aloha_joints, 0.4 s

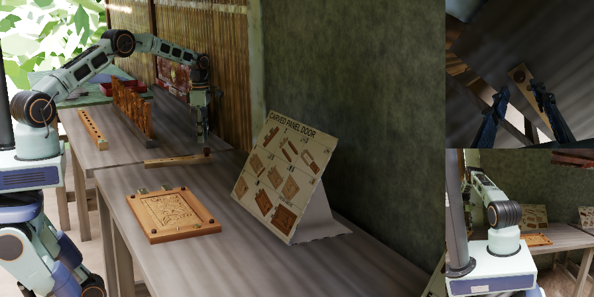R joints -31 58 -1 55 1 68 -129, 597 334 99, -1 0 -100, -37 -93 0, 46. Torso joints 366. Base. Camera 235 -1980 686, 18 95 -26, 98 -20 -5
[-0.540, 1.012, -0.020, 0.956, 0.025, 1.180, -2.248, 0.33, 0.366, 0.000, 0.000, 0.000]

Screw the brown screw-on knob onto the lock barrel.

[-0.527, 1.039, -0.018, 0.937, 0.024, 1.171, -2.259, 0.33, 0.366, 0.000, 0.000, 0.000]
